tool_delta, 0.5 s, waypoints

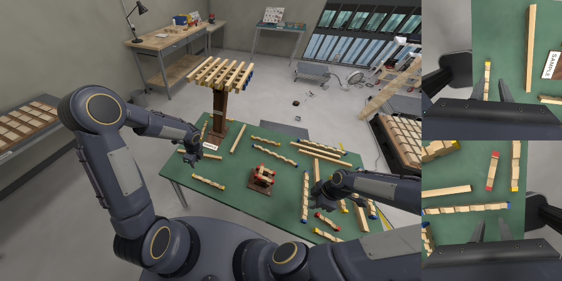R 453 660 199, -1 100 0, -43 0 -90, 30. L -81 629 384, 0 100 0, 41 0 91, 30. Base. Camera 772, 0 76 65, 100 0 0

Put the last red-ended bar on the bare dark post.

R613510558501501535500 L499500500 B500500500
